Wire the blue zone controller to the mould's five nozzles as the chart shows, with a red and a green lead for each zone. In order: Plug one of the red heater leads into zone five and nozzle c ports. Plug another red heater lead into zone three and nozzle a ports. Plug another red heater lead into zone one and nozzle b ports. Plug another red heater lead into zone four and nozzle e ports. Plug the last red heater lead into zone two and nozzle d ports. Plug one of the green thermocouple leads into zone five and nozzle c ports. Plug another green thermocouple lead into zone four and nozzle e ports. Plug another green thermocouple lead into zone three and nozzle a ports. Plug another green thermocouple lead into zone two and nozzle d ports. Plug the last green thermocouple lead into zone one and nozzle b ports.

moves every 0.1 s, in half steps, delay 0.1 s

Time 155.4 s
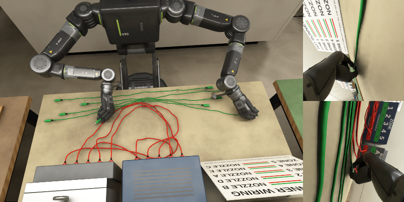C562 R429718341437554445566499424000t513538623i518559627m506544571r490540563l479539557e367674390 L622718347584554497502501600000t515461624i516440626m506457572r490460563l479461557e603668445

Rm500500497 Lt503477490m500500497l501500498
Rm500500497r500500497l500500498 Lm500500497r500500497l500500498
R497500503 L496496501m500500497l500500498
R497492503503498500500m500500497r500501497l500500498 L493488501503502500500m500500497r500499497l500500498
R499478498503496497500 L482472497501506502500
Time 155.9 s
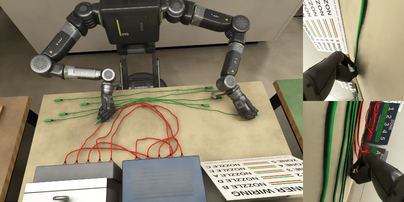C562 R430718341437555445566500425000t513538624i516559626m506544567r490540559l479540554e367674390 L622718348584555498502501600000t515461624i517440626m507456567r490460559l479461554e603668445

R499466493505492496500t505521492i505474489m500500497r500501498l500501498 L468458493501512504500t502483494i502520492m500500497r500499498l500499498
R498462488508488494500t503513495i503482493m500500497r500501498 L450448487501518507500t502490497i501514495r500499498
R496460483510486490500t503511497i503485495m500501498 L432444478500522510500m500499498
R495464475511484488500m500501498r499501499l500501499 L415448472502526512500m500499498r499499499l500499499
R494466471511482488500i502485495r499501499e468462521 L402456469503528513500i502513496r499499499
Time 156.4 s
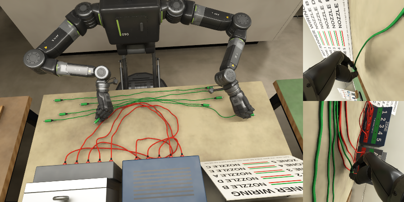C562 R430710338445561443572501431000t513536624i516558626m507544563r490541557l479540551e362669392 L610707343579559487516500599000t515463624i516440626m507456564r490458557l479460552e603665446

R493470470512482490500 L396466469503530513500
R491470471512482490500t503515495i502485494r500501499l500501500 L393470472503530510500
R491474471511482491500r500501500 L389476473503530510500e489500462
R492472468509482492500t503518494i503482494 L390480474504528507500e486498455
R492474468508482494500t503520492i503480492 L390482474502530506500
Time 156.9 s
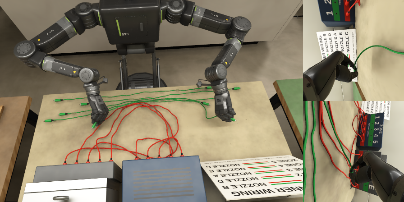C562 R429704330460571442583501444001t514535624i517558626m507545562r490543556l478542551e355661397 L582700335567567469542500591000t515463624i516440626m507455562r490458556l478459551e602665439

R493474470506480495500t503522491i503477490 L390484474502530506500
R493476470505480496500t504524490i504475488 L389482475502530506500
R492476468503482497500t504521492i501477490 L389482475503530503500
R492476468502482499500t506519493i501480491 L390482474501530502500
R492478468500482497500t506512496i503486495 L390484474498530501500
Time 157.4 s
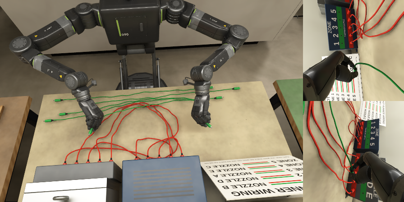C562 R428698321472575440591501458000t512536624i516558626m507545562r490543556l478542551e353656399 L553697327555570455564499577000t515463624i516440626m507455562r490458556l478459551e596666426

R493478467499482498500t505514496i502485495 L391484476497528500500e464498444
R492480468497482500500t503513496i502486495 L391484476497528500500
R494480468494480502500 L390482474496530498500
R494482468493480501500t502514495i503484494 L390484474496530498500
R496484467491482502500t501513496i502486495e505488496 L393484474495530497500
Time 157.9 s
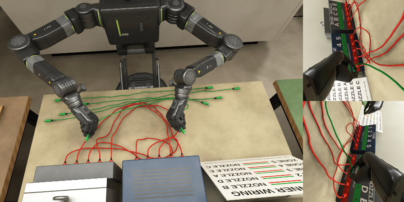C562 R427693312482574435597500474001t515536624i516558626m507545562r490543556l478542551e353654399 L525693319542569441582500557000t515463624i516441626m507455562r490458556l478459551e586667411

R495486465488482502500t502514495i503485495e506490495 L391484476492530496500t502487495i503514495r500499500
R495488465486482501500t501513496i502486496e508504491 L395486473492530496500t502484494i503517494
R495494465486482501500t502515495i503485495e508512491 L396490469489530496500t502482493i503519492
R496498464486480501500t501513496i502486495 L403494458487530497500t503479492i503521491
R496498464483480501500 L408496449486532499500t503477491i504523490
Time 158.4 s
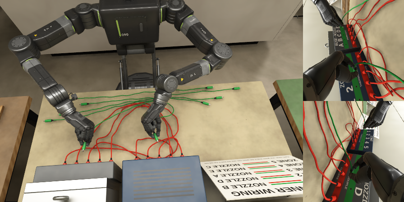C562 R425691302493566425599500490001t515536624i516558627m507545562r490543556l478542551e355653398 L496690310526563427594500534000t515463624i516441626m507455562r490457556l478459551e572667398

R496506464483482501500 L423504444487530497500t504475489i505525489
R498506463483484501500 L438508445487528497500
R500506466486486501500 L459508451490524498500
R501504473490488500500 L478506461493518501500
R502502483496492501500 L492500475496512501500
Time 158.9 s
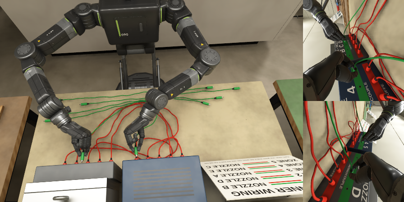C562 R425692292504556417600500505001t514536624i516558626m507545562r490543556l478542551e358660395 L479691296509555417599499511000t515462624i516441626m507455562r490457556l478459551e557666389

R502500490 L501500489498506501500t502482494i503519493l500499500
R505498496500498500500 L503498497t501489497i502512496r500500499e499490498
Le499494498
Lt502488496
hold
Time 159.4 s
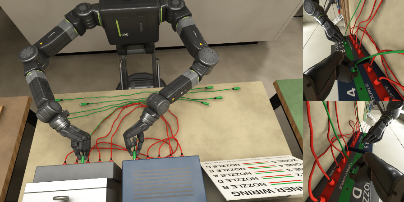C562 R425693289507555417600500508001t514535624i516558626m507545562r490543556l478542551e360663393 L478692293505555416600500507000t515463625i516441626m507455562r490457556l478458551e555664388

hold
hold
R503496503
R505496503 L504500505
R505494503
L505498503
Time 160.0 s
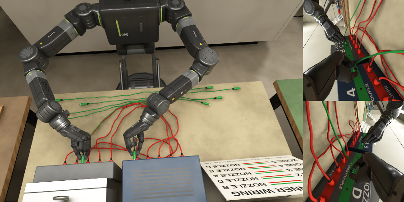C562 R426693289507555417600500508001t514535624i516558626m507545562r490543556l478542551e360663393 L478692293505555416600500507000t515463625i516441626m507455562r490457555l478458551e555665388

R503496503
hold
hold
R501498502497500500500 L503498500499500498500
R503498500496498501500t501512496i502488496 L503500497497498500500t501489496i502511496
R502498496496498501500 L503500495497498500500t501490497i502510497
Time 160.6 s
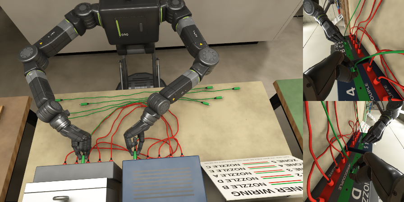C562 R426692289507555417600500508001t514535624i516558626m507545562r490543556l478542551e360663393 L479692293506554416600500507000t515463625i516441626m507455562r490457555l478458551e555665388

R502496493t501511496i501489496 L504500492
R503496495497500500500t501510497 L502498493t501491497
R505496496 L502498496i501509497
Ri502489497
R502496499t501511497m500500501 Lm500500501
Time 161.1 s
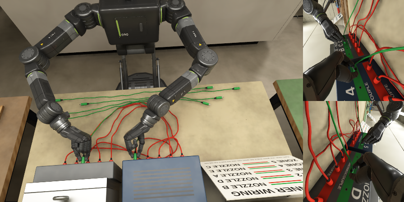C562 R426693288507553415600500509001t514535624i516558626m507545562r490543556l478542551e361665392 L479692291506553416600500507001t515463624i516440626m507455562r490457555l478458551e554665388

Rt501513496i502487496 Lr500500501
Rt501514496i502485495 Ll501501500
Rt501516495i502483494
Rt502517494i503482493
Rt502519493i503480492
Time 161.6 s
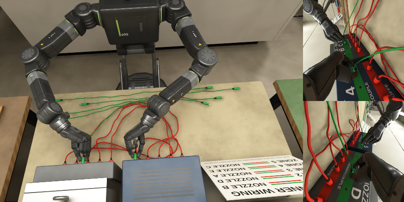C562 R426692288507553415600500509001t514536624i516558627m507545563r490543556l478542551e361665392 L479692291506553416600500507001t515463624i516440626m507455563r490457556l478459551e554665388

hold
Rt502518493
hold
Rt503525489i505474488 Lt502488496i502512496
R502498499t504530486i506470485 L504498499t502486495i502514495
R501498494 L505498496
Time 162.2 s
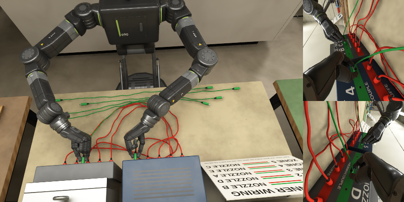C562 R426692288507553415600500509000t514536624i516557626m507545563r490543556l478542551e361665392 L479692291506553416600500507000t515463624i516441626m507455563r490457556l478459551e554665388

R501498492 L503498495t502484495i502516495
R501498489i506469485 L504498492t503482493i503519493r500500499
R500498487 L505498488t503479492i503521491
R500498484 L506498485t503476490i504524489
R500498482 L504500483t503473488i505526488l500499500
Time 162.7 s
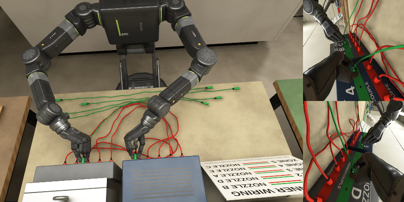C562 R426692287507553415600500509000t514537624i516558626m507545563r490543556l478542551e363665391 L479692290506553416600500507000t515463624i515441626m507455563r490457556l478459551e553665387

R500498482 L506500482t503471486i506528486
R502500483 L507500484
R500498484 L507500486m500500499
Lt502472487
hold
